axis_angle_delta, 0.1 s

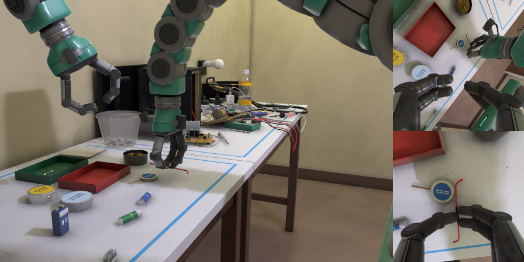R 638 -81 27, 1 0 -100, 3 -100 1, 0, tips 0 -10 130, 12 6 131, -12 7 131. L 686 80 193, -30 -36 -88, -57 -68 47, 17, tips 0 18 130, 12 -16 130, -12 -17 131. Camera 129 633 312, 50 -84 -22, -86 -52 1

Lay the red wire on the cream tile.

right position: 2.2 -0.3 3.2; rotation: -0.36 -0.22 0.91 4.8; gripper: 0.0; thumb: 0.0 0.5 -0.3; index: 0.0 -0.4 -0.2; middle: 0.0 -0.4 -0.2
left thumb: 0.0 0.1 0.0; index: 0.0 0.0 0.0; middle: 0.0 0.0 0.0
